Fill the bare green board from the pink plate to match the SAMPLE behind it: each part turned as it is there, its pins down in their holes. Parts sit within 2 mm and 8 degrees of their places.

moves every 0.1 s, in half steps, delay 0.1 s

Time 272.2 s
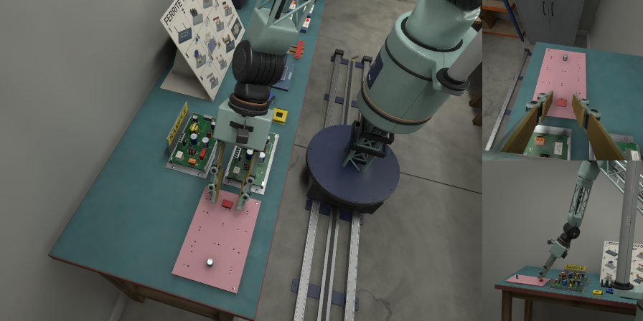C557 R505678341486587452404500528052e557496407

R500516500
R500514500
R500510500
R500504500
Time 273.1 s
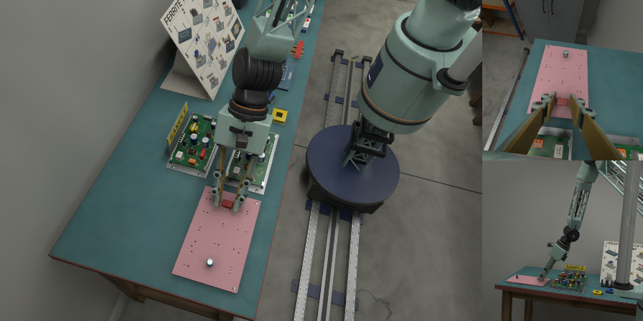C557 R505682341486587452404500528037e555499406

hold
hold
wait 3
R500496500
R500492500
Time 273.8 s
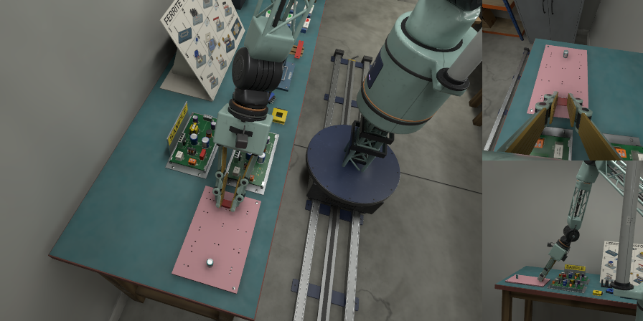C557 R505682341486587452404500528026e555499406

R500488500
R500490500
R500494500
hold
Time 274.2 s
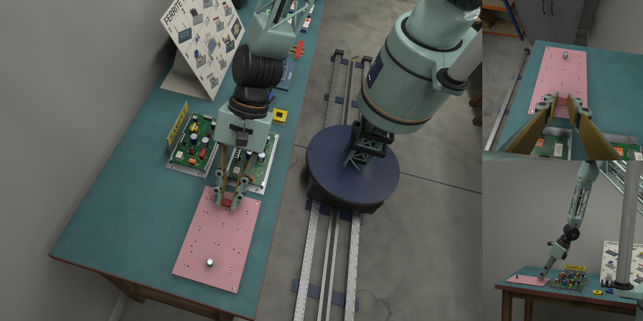C557 R505680341486587452404500528026e556498406

R500504500
R500510500
R500512500
R500510500
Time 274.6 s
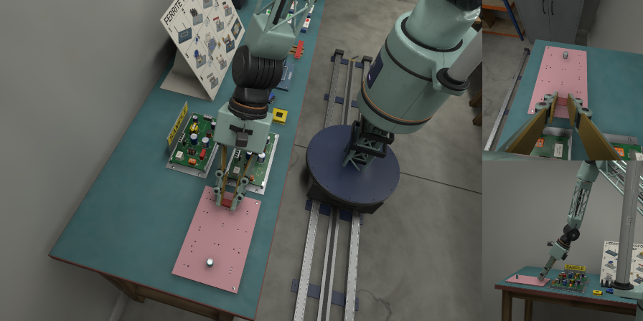C557 R505681341486587452404500528026e556498406

hold
R500502500
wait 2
R500500500500500500510
hold
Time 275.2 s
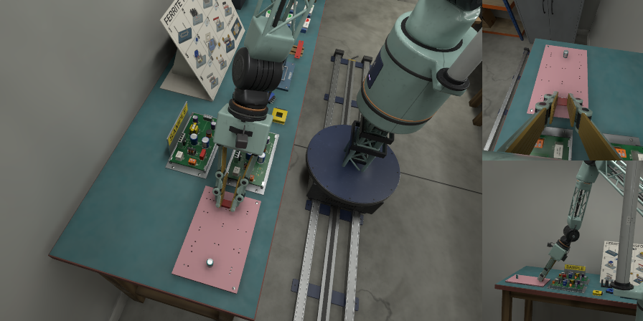C557 R505682341486587452404500528026e555499406

hold
hold
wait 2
R500494500500500500517
R500486500
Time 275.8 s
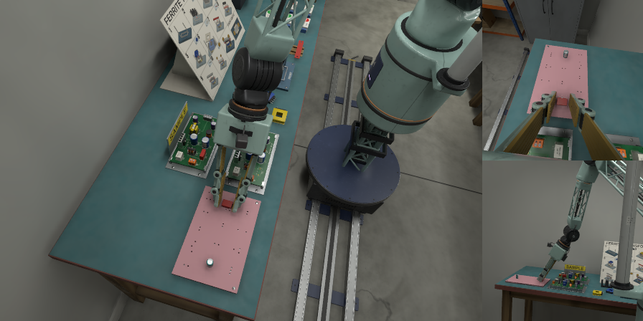C557 R505682341486587452404500528036e555499406

R500480500
R500482500
R500486500
R500490500
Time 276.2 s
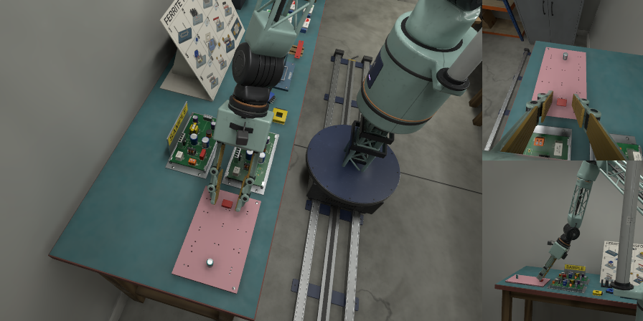C557 R505678341486587452404500528053e557497407

hold
hold
hold
R500508500500500500484
R500516500
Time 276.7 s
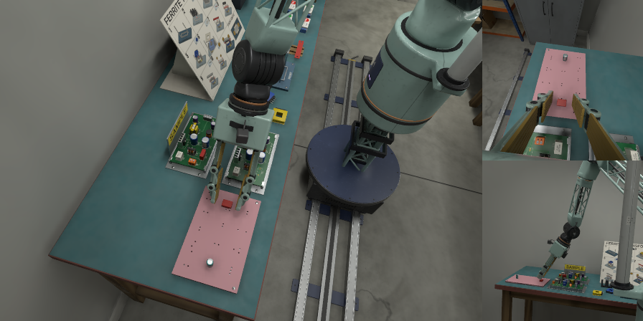C557 R505677341486587452404500528053e557496407

R500520500
R500516500
R500512500
R500510500
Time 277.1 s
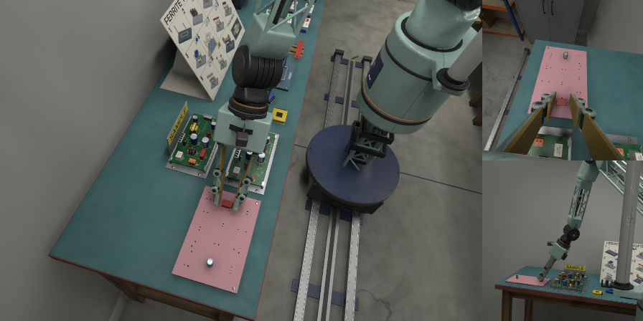C557 R505680341486587452404500528037e556498406

hold
hold
hold
R500500500500500500463
hold
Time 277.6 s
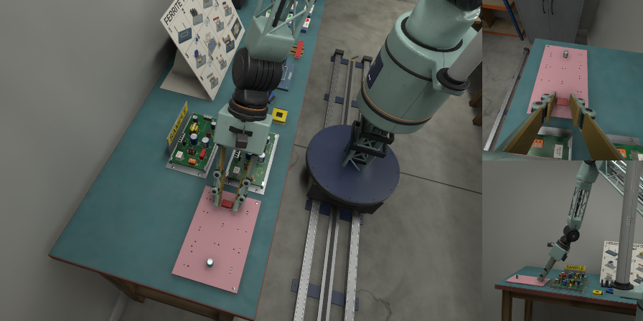C557 R505682341486587452404500528037e555499406

hold
hold
hold
hold
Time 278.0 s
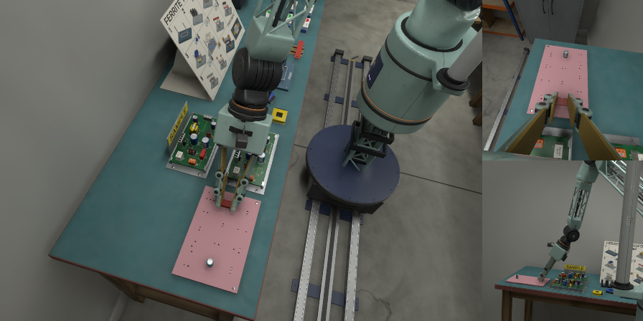C557 R505682341486587452404500528026e555499406

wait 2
R500496500
R500492500
R500488500
R500490500
R500494500
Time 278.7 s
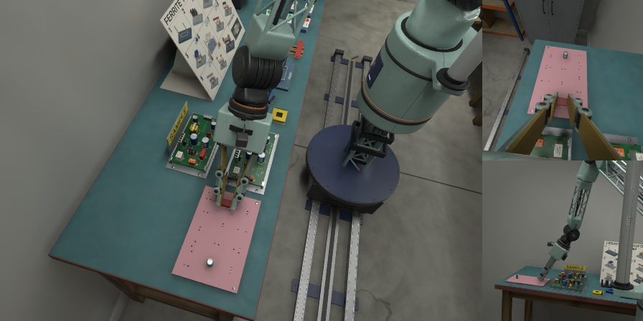C557 R505680341486586452404500528026e556498406

hold
R500506500
R502510500
R500512498
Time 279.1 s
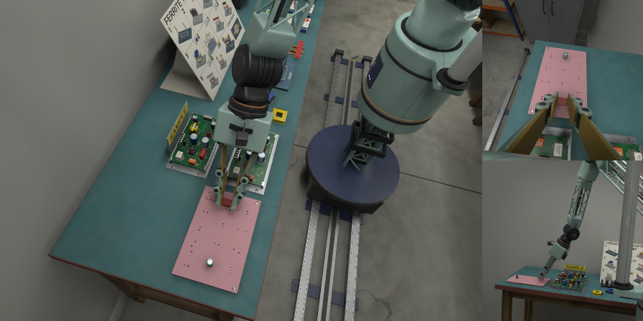C557 R505680341486587452404500528026e556498406

R500508500
R500506500
hold
hold
